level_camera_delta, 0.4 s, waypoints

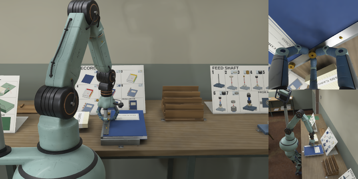R -136 634 1257, 0 100 0, -89 0 -46, 23, tips 0 -23 134, 14 8 132, -16 10 133. Base. Camera 683, 0 34 94, 100 -1 0

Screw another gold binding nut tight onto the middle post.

R500501500500572500483t500509494i489495494m510493492 B500500500
